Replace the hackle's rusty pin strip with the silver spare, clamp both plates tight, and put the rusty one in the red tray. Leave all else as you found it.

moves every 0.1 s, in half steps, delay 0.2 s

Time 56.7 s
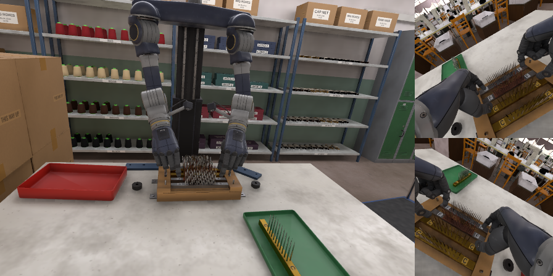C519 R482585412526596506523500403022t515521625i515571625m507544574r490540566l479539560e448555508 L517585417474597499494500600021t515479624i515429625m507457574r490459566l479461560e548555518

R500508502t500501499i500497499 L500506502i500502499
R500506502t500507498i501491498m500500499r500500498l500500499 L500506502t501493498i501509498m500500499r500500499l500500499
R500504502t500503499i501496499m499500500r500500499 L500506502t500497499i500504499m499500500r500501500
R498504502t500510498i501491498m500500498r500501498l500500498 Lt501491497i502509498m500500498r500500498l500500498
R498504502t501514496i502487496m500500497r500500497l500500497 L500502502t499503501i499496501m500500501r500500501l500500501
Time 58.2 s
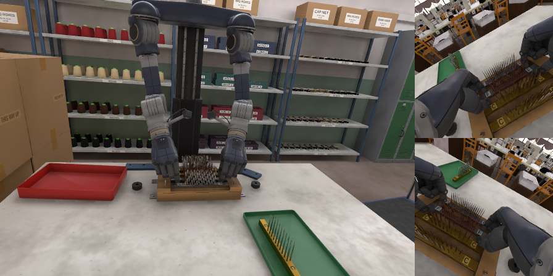C519 R482592412526596506523500403007t516531624i516562625m506544574r490540566l478539559e447555509 L517592417474597498494500600006t516468624i516437626m506457575r490460566l478461559e547555520

Rt499503500i500496500 Lt499497500i500505500
Rt499504500 Lt499496500
Ri500495500 Li500506500
Rt500503499i501496499 Lt500497499i500505498
Rt500508498i501491497m500500498r500500498l501500499 Lt501491497i502510496m500500497r500500498l501500498
Rt501513496i502487495m500500497r500500497l501500497 Lt501486495i502514494r500500497
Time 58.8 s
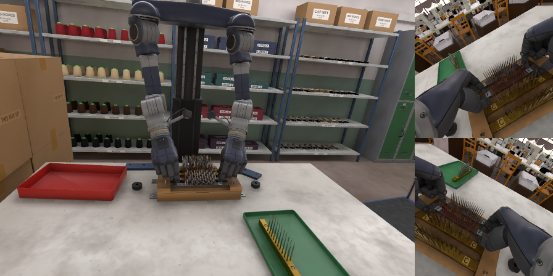C519 R482592412526596506523500403005t515532625i515560626m506544574r490540566l478539559e447555509 L517592417474597498494500600005t515468625i515439626m506457575r490460566l478461559e547555520

R500500502t501515495i502487495m500500497 L498500502t501485495i502514495m500500497r500500497l501499497
R500486502t501515495i503486495m500500497r500500497l501500497 L498486502m500500497r500500497
R500468502t500513496i502488496m500500497r500500497 L500466502t501489496i502512496m500500497r500500497l501500498
R500444502t500508498i501492498m500500497l500500498 L500444502t500493498i501508498m500500497r500500497l500500498
R500428502t500507498i501493498m500500497r500500497l500500498 L498430504t500494498i501506498m500500497r500500497l500500498
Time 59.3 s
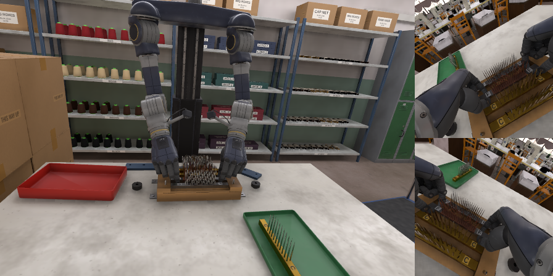C519 R482591412525597507523501403003t516533624i516559625m506544571r490540563l479539556e447555509 L517591417474597499494500600003t515467624i516441625m507456571r490460563l479460556e547555519

R500430502t500509498i501491497m500500497l500500498 L500430502t500494499m500500497l500500498
R500440506t500510497i501489496m500500497r500501497l500501498 L500440504t500492498i501508497m500500497r500499498l500499498
R497450520t501512497i502488496m500500497 L495450520t501491497i502510497m500500497r500499498
R492460544t501514496i502487496m500500497l500501499 L492458544t501489497i502511497l500499499
R487476578t501515495i502486495m500501498r499501499l500501499 L487476578t501488496i502512496m500499498r500499498l500499499
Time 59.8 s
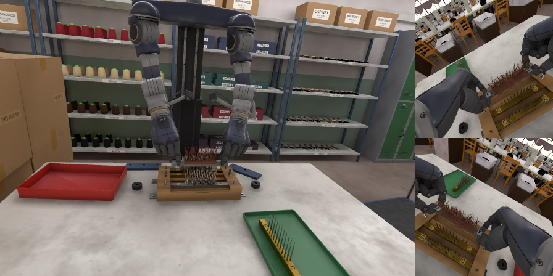C519 R482575412525597506523500403004t516532624i516559626m506544566r491540558l479539553e450554505 L517575418474597498494500600004t515467624i516441625m507456566r490459559l479460553e549554515

R484490605l500501499 L484490605t501487496i502514495l500499499
R481498617r499501499l500501499 L481498617t501486496m500499499l500499499
R481500617m500500499r500501499 L481500617500500500500r499499499
R482508613 L482508613
R484522605e371470565 L484520605
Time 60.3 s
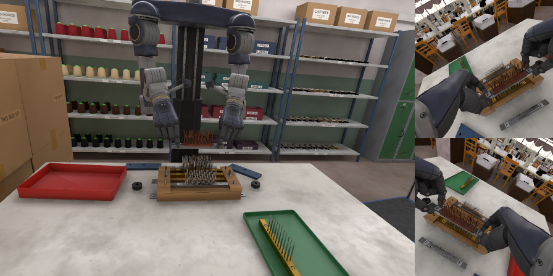C519 R478569434525597506523500403004t516533624i516559626m506545563r490542557l478541551e434557520 L514569439474597498494500600004t516467624i516441625m507455563r490458557l478458551e539557534

R489556578e388462552 L489554576e421450613
R494586544e421464535 L494588544
R499596518 L497598520
R502588504 L500588506
R502568500 L502568500
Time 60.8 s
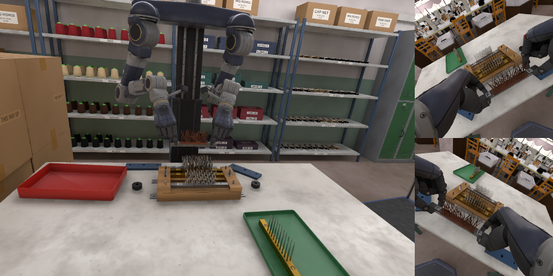C519 R475580457526597506523500403004t516533624i516559626m506545562r490542556l478542551e404550536 L510580463474597498494500600004t516467624i516441625m507455563r490457556l478458551e517547565

R502550502 L502550502
R500534504 L500534502
R498520502 L500520502
R500508502 L500508502
L500502502
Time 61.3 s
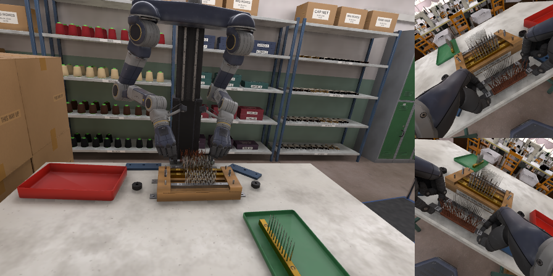C519 R475597458526596507523500403004t516533624i516559626m506545562r490542556l478542551e402548538 L510597463474597499494500600004t515467624i516441625m507455563r490457556l478458551e517546567

hold
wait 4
R502498500
hold
hold
hold
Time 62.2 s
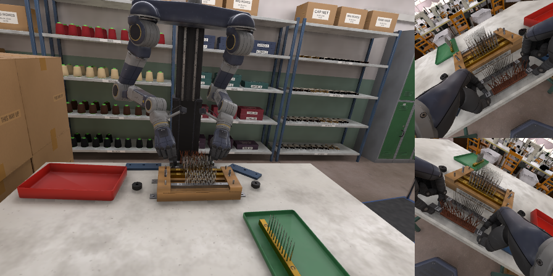C519 R475599458526596506523500403004t516533624i516559626m506545562r490542556l478542551e402548538 L510599463474597498494500600004t516467624i516441625m507455563r490457556l478458551e517546568

Rt500507498i501493498 Lt500493498i501507498
Rt501500500i500499500 Lt501500500i500501500
Rt500499500i500502500 Lt500501500i500499500
Rt500498500i500503500 Lt500503500i500497500
Rt500497500i500504500 Lt500503500i500496500
Rt500495500i499506500m500500502r500499502l500499501 Lt500504500i499495500m500500502r500501502l500501501
Rt500497500m500497504r500497503l500499504 Lm500501506r501503503l501502505
Ri500502500m500500505r500499506l500499503 Lm500501504r500502506l500501503
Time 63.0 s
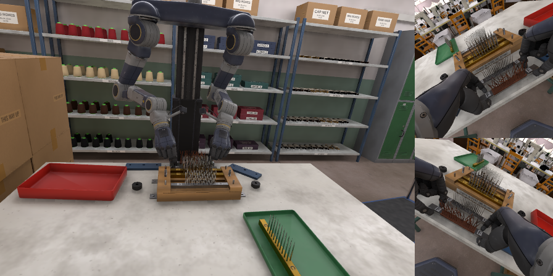C519 R475599458526596506523500403010t515529624i516563626m506545562r490542556l478542551e402548538 L510599463474597498494500600010t515471624i516437626m507455563r490457556l478458551e517546568

Rm500498506r500500504l501499505 Lm500502505r500501504l501502504
Rm500500507r500499503l500500503 Lm499501504l501502503
R500490502r500500502l500500503 L500490500m499501504r500500502l501501503
R500470502i500500499m500501504r500500502 L500470502r500500502
R496454498r500500502 L504452500m500500502r500500502l500500502
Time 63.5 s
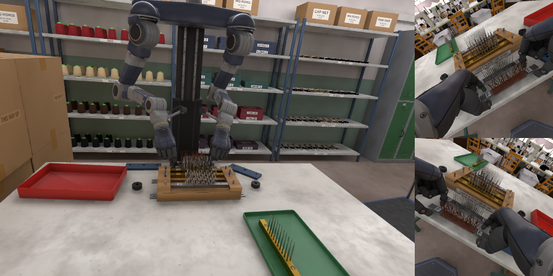C519 R475599458526596506523500403013t515527624i515567626m507543571r490540562l478540557e402548538 L510599463474597498494500600013t515473624i515433626m506457571r490460562l479461557e517546567

R492442494r500500502l501500501 L510442496r500500502
R497450480r500500502 L511452480m500499502r500500502
R508476458 L506476458
R514494453l500499501 L502494450
R513500465 L502502460
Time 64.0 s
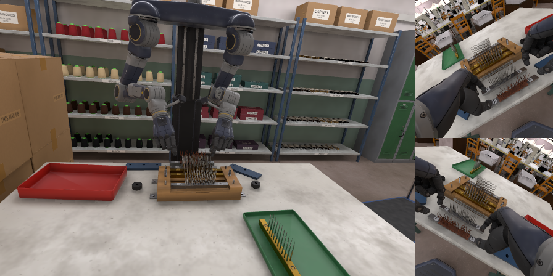C519 R474587454526596506523500403013t515527624i516567625m507544574r490540565l479540559e404549537 L511587460474597498494500600013t515473624i515433626m506457573r490460565l479461559e518547565

R509502480 L501502478
R502500494
hold
L498498504
hold
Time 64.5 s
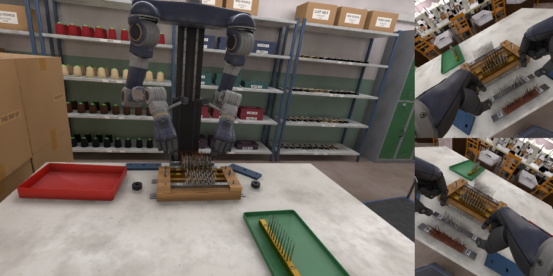C519 R476587447525596506523500403013t515527624i516567625m507544574r490540566l478539560e413553532 L512587453474597499494500600013t515473624i515433626m506457574r490460566l479461559e523552556

hold
hold
hold
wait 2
L502498502
hold
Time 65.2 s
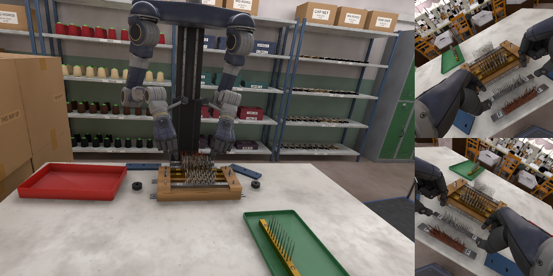C519 R476587447526596506523500403013t515527624i516567625m507544574r490540566l478539560e413553532 L512587453474597498494500600013t515473624i515433626m506457574r490460566l479461559e523552556

hold
hold
R502516502 L502516502
R502534502 L502534500
R502540502498502502500e486498497 L502542500500502500500
R502540502 L504540500
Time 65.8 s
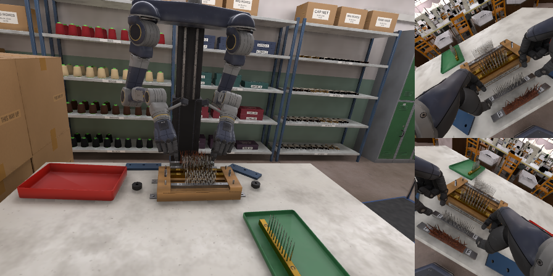C519 R477590447525596506523500403013t515527624i516567625m507544574r490540566l478539560e412553532 L512590453474597498494500600013t515473624i515433626m506457574r490460566l479461559e523552556

R502530502 L502530500
R500520502 L500520502
R500514502 L500514502
R500510502 L500510502
R500504502 L500506502
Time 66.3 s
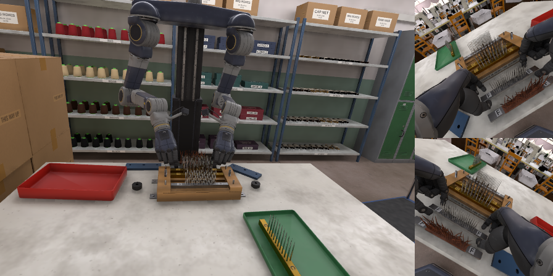C519 R477598447525597505523500403013t515527624i516567625m507544574r490540566l478539560e410553532 L513598452474597499495500600013t515473624i515433626m506457574r490460566l479461559e523552557

hold
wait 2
Rt500505500i500497500 Lt500495500i501507500
hold
Rt500505500i500497500 Lt500495500i501507500
Rt500505500i500497500 Lt500496500i501507500
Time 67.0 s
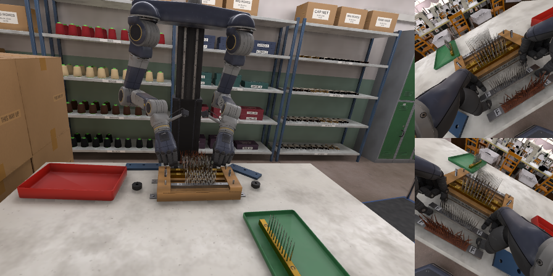C519 R477599447525597505522500403012t515528624i516566625m507544574r490540566l478539560e410553532 L512600452474597499495500600011t515472624i515435626m506457574r490460566l479461559e523552557

Ri500497500 Lt500498500i501504499
Rt500505500i500496500 Lt500493498i501509497m500500499r500499499l500499499
Rt500502499i500498499 Lt501487496i502513495m500500497r500500497l501500497
Rt501507497i501493498m500500498r500501499l500500499 Lt501485495i502514495l501499497
Rt501513495i502488496m500500497r500500497l501500497 Lt501484495i503516494m500500497r500500497
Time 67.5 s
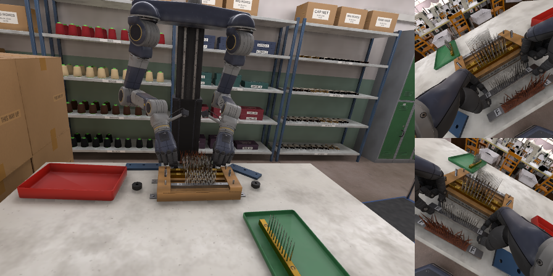C519 R477599447525597505522500403004t515534625i516563625m507544574r490540566l478539560e410553532 L512599452474597499495500600005t515469625i516441626m506457574r490460566l479461559e523552557

Rt501514495i502487496m500500497 Lm500500497r500500497l501499498
R500492502m500500497r500500497l501501497 L500490502m500500497l500500498
R500478502t501513496m500500497r500500497l501500497 L500476502m500500497r500500497l500500498
R500458502m500500497r500500497l500500498 L500458502
R500440502m500500497r500500497l500500498 L500442502m500500497r500499497l500499498e498500494
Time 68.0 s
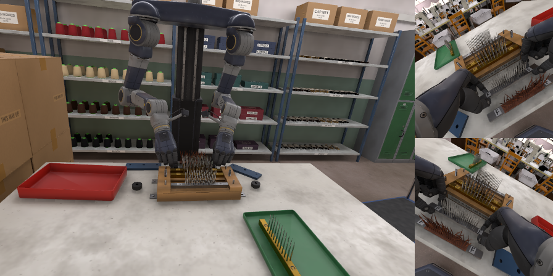C519 R477599447525597505522500403002t515535624i516561625m507544571r490540563l479539557e410553532 L512599452474597499495500600004t516468624i517442626m506456569r490460561l479460555e523552557

R500430502 L500432502
R502428502m500500497r500501497l500501498 L502428502m500500497l500499498
R502432502 L500432502r500499499
R500442502m500500497l500501498 L500440502
R502448492r499501499 L500446494m500499499l500499499
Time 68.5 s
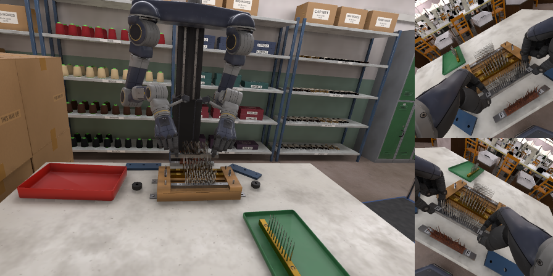C519 R477583447525597505522499403002t515535624i516561625m507544566r490540559l479540553e413554531 L513583452474597498495500600004t516468624i517442626m506456565r490459557l478459552e524553554

R503448478502500498500 L503448480r499499499
R506458450m500501499r500501499l500501499 L506460450
R511480414 L511480414
R514496392500498502500 L514494394
R514500390r499502499 L512498392
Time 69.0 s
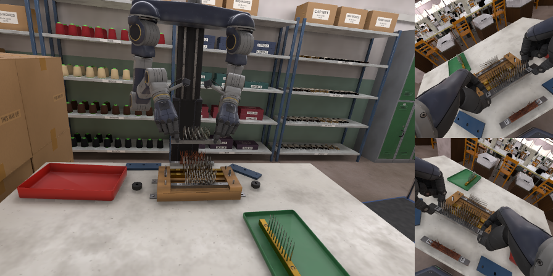C519 R477569441526596506522500402002t515535624i516561625m507544563r490541557l478541551e427557525 L513569447474597498495500600004t516468624i517442626m506455563r490458556l478458551e534557542

R510502406e581480431 L510502406
R507506428 L507508428
R504514454 L504516454498498500500
R499522482 L499522482
R500520498 L498520498
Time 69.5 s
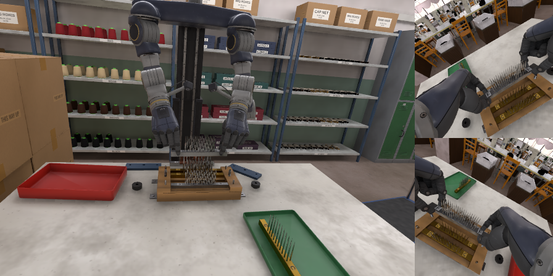C519 R481570414525597507523501403003t515535624i516561625m507545563r490543555l478542551e452553506 L517570420474597499495499600004t516468624i517442626m506455563r490458556l478458551e550554514

hold
hold
hold
R500508504 L500512502
R498520504 L500526502
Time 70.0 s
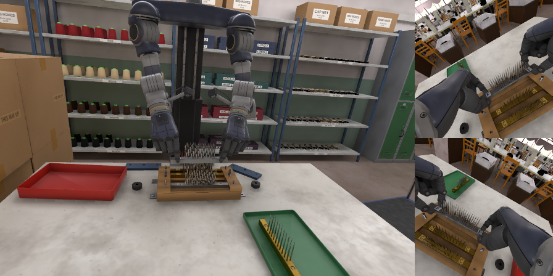C519 R481573412525597506523500403003t515535624i516561625m507545563r490543555l478542551e452553505 L517573417474597499494500600004t516468624i517442626m506455563r490458556l478458551e550553514

R498528504 L498536504
R498530504 L498540504
R500530504 L500538502
R500524502 L500530500
R500520502 L500522502
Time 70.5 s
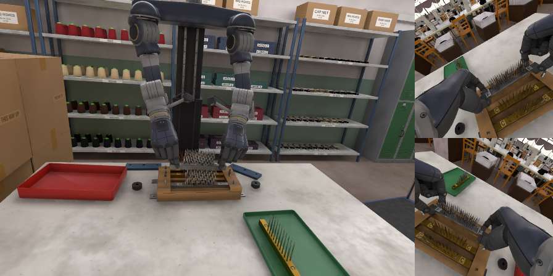C519 R481579412525597506523500403003t515535624i516561625m507545563r490543555l478542551e450554507 L516581417474597499494500600004t516468624i517442626m506455563r490458556l478458551e548554517

R500518502 L500516502
R500516504 L500512502
R500516502 L500510502
R504514502 L500512502
R506512502 L500512502
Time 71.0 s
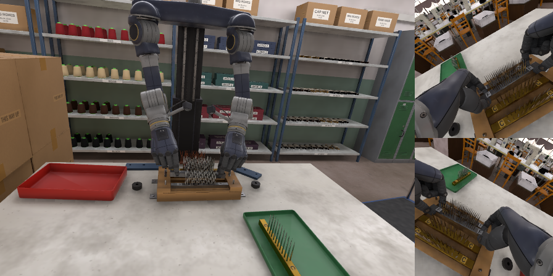C519 R481586412525597506523500403003t515535624i516561625m507545563r490543555l478542551e448555508 L517587417474597499494500600004t516468624i517442626m506455563r490458556l478458551e547555519

R506512504 L502510504
R504514504 L504506504
R500518502 L502508502
R500514502 L500510502
R500508502
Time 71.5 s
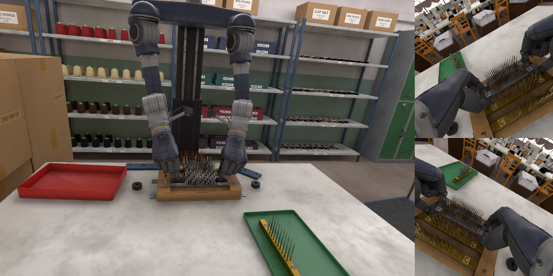C519 R482590412525597506523500403003t515535624i515561625m507545563r490543555l478542551e447555509 L517591417474597499494500600004t516468624i517442626m506455563r490458556l478458551e547555520

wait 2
Rt500506498i501494498 Lt501492498i501508498
Rt499500500i500499500 Lt499500500i500501500
Rt500499500i500501500 Lt500502500i500499500
L500502502t500503500i500497500
hold
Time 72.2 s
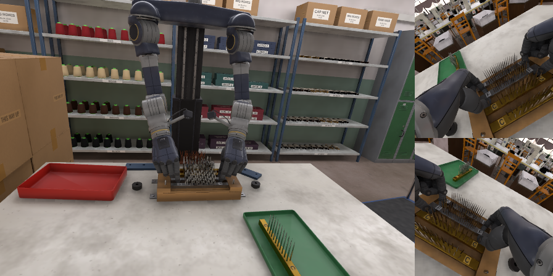C519 R482592412525597506523500403003t515535624i515561625m507545563r490543555l478542551e447555509 L517592417474597498494500600004t516468624i517441626m506455563r490458556l478458551e547555520

Li500498500
Lt500502500
Li500498500
R500496502 L500496502t500503500
R500488502 L500488502i499497500
R500476502 L500476502i499499500
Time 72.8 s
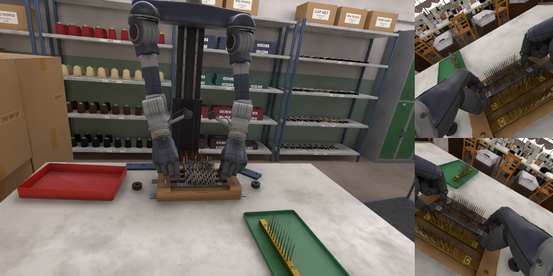C519 R482592412525597506523500403005t515533624i515563625m507545563r490543555l478542551e447555509 L518592417474597499494500600007t516469624i517439626m506455563r490458556l478458551e547555520

R498468502i500499500 L500468502t499501501i499499500m500500502r500501501l500501501
R496458504t500498500i500499500m500498503r500498504l500499503 L500458504t499498500m500501505r501503503l500500503e512496488
R494444508m500497505 L502446506500502500500m500501504r500501506l500501504
R477448527498502504500m499499507r500498507l501498506 L517450523498514496500t500498500i500501500m500501507r500501505l501502506
R450470556498504512500t500499500i500501500r500500504l501499503 L538468554496530490500
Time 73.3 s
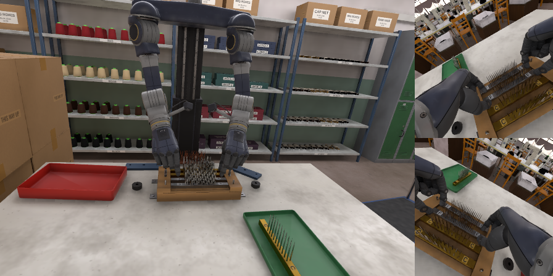C519 R482584413525597506523500403005t515533624i515562625m507543565r490542558l478541552e448555508 L518584418474597499494500600010t515471624i516436626m506456566r490460558l478458553e548555519

R431490575497504516500m500500504r500500504l500500503 L551486576497540486500t500499500m500500505r500500502l500500502
R423498583497504516500m500500502l500500502 L555496584495544484500r500500502l500500502
R423502583497504516500m500500502r500500502 L557502584495546482500m500500502r500500502
R425504579497506516500m500500502r500500502 L557504584497548482500r500500502
R429506575499506514500l501500501e397476568 L555508580497546484500r500500502
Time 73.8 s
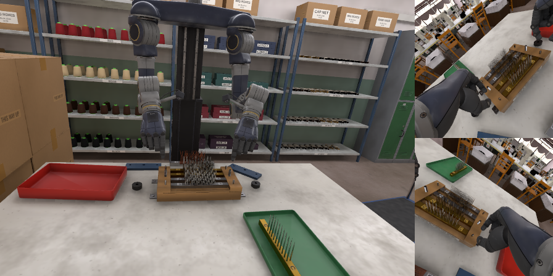C519 R465578429513599502519500402006t515531624i516563625m506543571r490541564l478540558e434557520 L530578434486599501526503597007t515469624i516437626m506457573r490460564l478460558e544557529

R431510573499504514500m500501502r500499501e397466566 L551514572497540486500l501501501
R446522560498504512500 L540526556498530488500
R467540537500502508500l500499501 L523540535500518494500
R485544517 L509542516500508498500
R496536506 L504534504
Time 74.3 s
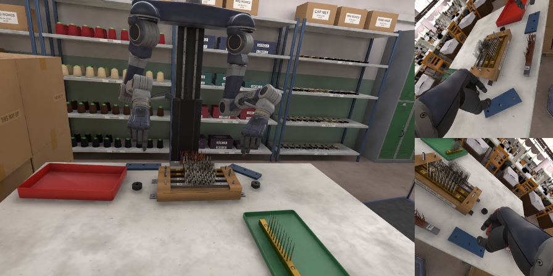C519 R448581447502600500515500401007t515532624i516563625m506543574r490540566l479540559e407550539 L543581452499600500557501582007t515469624i516437626m506457574r490460566l479461560e534557537

R498522502 L502522500
R500510502
hold
hold
hold
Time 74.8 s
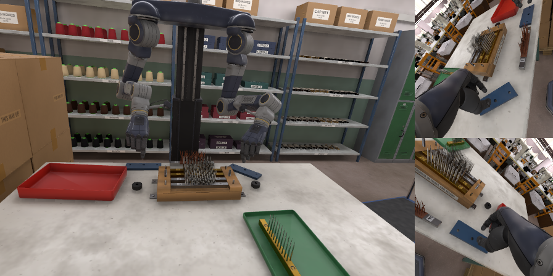C519 R446589449500600500515500401007t515532624i516563625m506543574r490540566l478539560e404547542 L544589453500600500559500580007t515469624i516437626m506457574r490460566l479461560e531557539

hold
R500504502t500490500i499509500 L500506502t500508500i499492499
R502512502t500481500i499517500 L500512502t500516500i499484499
R502520504t500482500i500517500 L500520504502500498500t500518500i499482500
R502524504 L498524504
R502524502i500504500 L498524504
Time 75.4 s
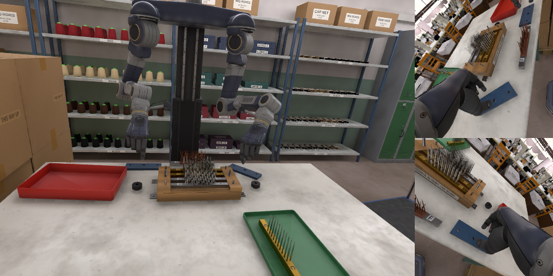C519 R446590449500600500515500401020t515523624i515572625m506543574r490540566l478539560e404547542 L544590453500600500560500580018t515476624i515430625m506457574r490460566l479461560e530557539

R502524502 L500524502
R502522504 L500524502
R500524504 L500524502
R500524502 L500524502
R500522502 L500520502
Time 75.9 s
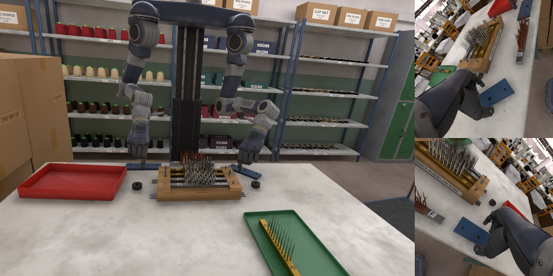C519 R447597449500600500515500401036t515511624i515582625m506543574r490540566l478539560e403547543 L544597454500600501559499580036t515488624i515418626m506457574r490460566l479461560e529557540

R500512502 L500512502
hold
Li500499500
hold
Rt500505500i500496500 Lt500494500i500504500
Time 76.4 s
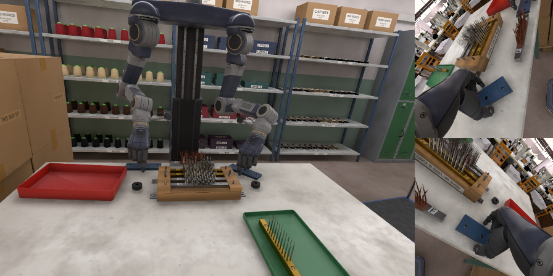C519 R447601449500600500515500401036t515512624i515582625m506543574r490540566l478539560e403547543 L544601454500600500559500580036t515488624i515418625m506457574r490460566l479461560e528556540

Rt500506500i500495500 Li500505500
hold
Rt500505500i500495500 Lt500496500
Ri500495500 Lt500496500i501505500
Rt500504500
Rt500499500i501495500 Lt500496500i501500500
Ri501495500 Lt500496500
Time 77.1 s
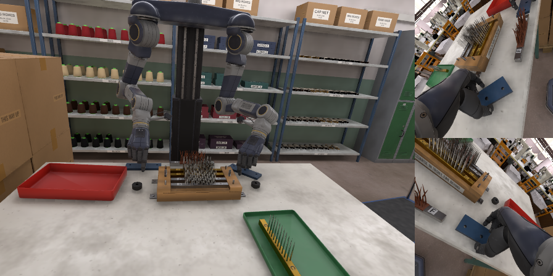C519 R447601449500600500515500401029t515516624i514578625m506543574r490540566l478539560e403547543 L544601454500600500559500580030t515484624i515420625m506457574r490460566l479461560e528556540

Ri501495500 Lt500497500i500504500l500500499
Ri500495500 Lt500491499i501511499m500500498r500499498l500500498
Ri500495500 Lt501485497i502517498m500500497r500500497l501500497
Ri500495500 Lt501485497i502515498m500500497r500500497
Ri500494500 Lt501485497i502516498m500500497r500500497l501499497
Ri501494500 Li501516497m500500497r500500497
Ri501493500 Lm500500497r500500497l500500498
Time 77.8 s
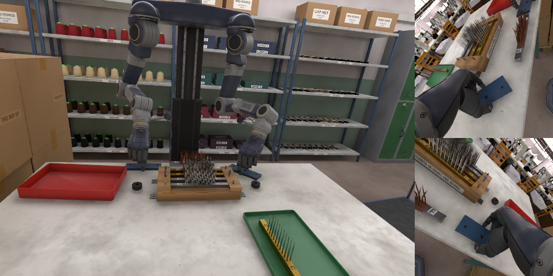C519 R447601449501600499515499401029t515515624i514575626m506543574r490540566l478539560e403547543 L544601453500600500559500580024t515479624i515424625m506457571r490460563l479461557e528556540

Rt500501500i501497499 Lm500500497r500500497l500500498
Rt500507499i501491498m500500499l501500499
Rt501513499i502486497m500500497r500500497l501500497 Lm500500497r500499497l500499498
R498502504t501517497i502482496 L502502504
R498486504m500500497r500500497l501500497 L502494504
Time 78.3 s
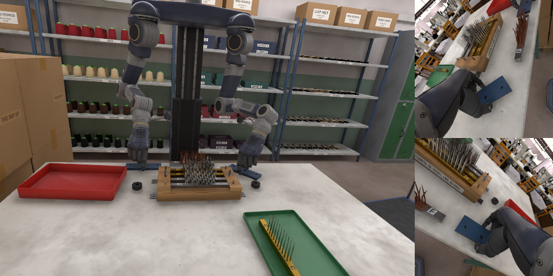C519 R447601449501600499515499401028t515515624i515573625m506543574r490540566l479539559e403547543 L544601453500600500559500580024t515479624i515424625m506457567r490460559l479460554e528556540

R500464502t501516497m500500497r500500497l501501497e494500494 L502480504m500499498r500499499l500499499
R502430500500498500500m500500497 L500458502
R504410496500492500500m500500497r500500497l500500498 L500440500500502500500
R519414479500470502500m500500497r500501497l500500498 L496426496500504500500t501485497m500499499r499499499l500499499
R536432459500446502500 L490424490500510500500
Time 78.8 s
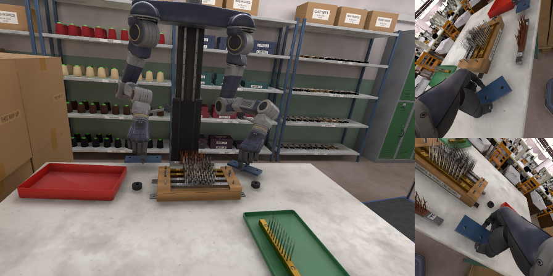C519 R447593449500600500516500401026t515517624i515571625m507544569r490540561l479540555e403547542 L544597454500600501559499580024t515479624i515424625m506456564r490459557l478459552e529557540

R544462448500434500500m500500497r500501498l500501498 L481438471500522500500
R544486448500430500500 L470456451500534500500
R542498452500430500500 L462476442500542502500e589486431
R542498454500430500500m500501498r500501499l500501499e652496402 L458490440500546502500
R542496452498428500500e622478389 L458496440500546500500
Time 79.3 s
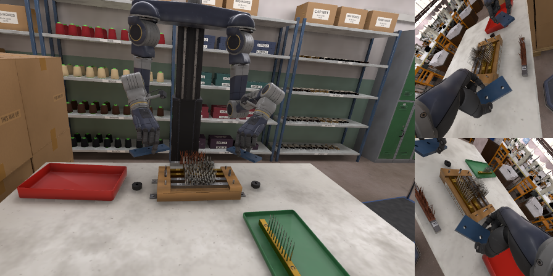C519 R457579437499600501565501424026t515517624i515571625m507544564r490541558l479540552e425556527 L538579445501600501575499566025t515479624i515424625m506455563r490458556l478458551e543557531

R538494447496426500500 L456498438498546502500
R540496448498428498500r500501499l500501500 L458498440498544502500
R538496447498432500500 L462498448498538502500
R534496455498440500500 L470502461498530502500
R527500465498450500500 L479508471498522500500
